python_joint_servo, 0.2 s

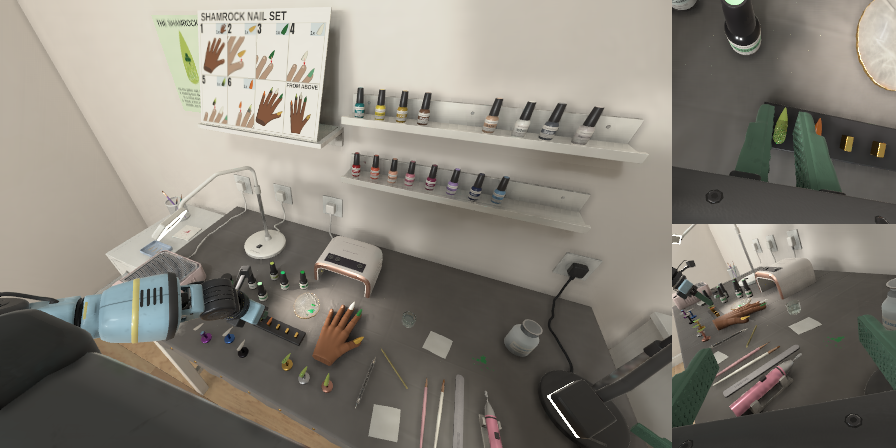R joints -16 47 11 92 -36 61 -102, 345 -383 162, 57 82 -7, 81 -57 -9, 110. L joints 45 64 -68 103 38 -46 -132, 441 371 43, 46 -4 -89, -9 -100 0, 17. Torso joints 504. Base. Head 19 38. Camera 114 28 692, 75 26 -61, 32 -95 0
right.servo_j([-0.279, 0.827, 0.192, 1.610, -0.620, 1.071, -1.782])
right.gripper.move(0.110)
left.servo_j([0.778, 1.123, -1.189, 1.806, 0.664, -0.810, -2.305])
left.gripper.move(0.017)
torso.move(0.504)
base.move(0.000, 0.000, 0.000)
head.move(0.330, 0.661)

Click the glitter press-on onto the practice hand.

left.servo_j([0.779, 1.103, -1.193, 1.775, 0.664, -0.800, -2.314])
left.gripper.move(0.027)
head.move(0.328, 0.662)
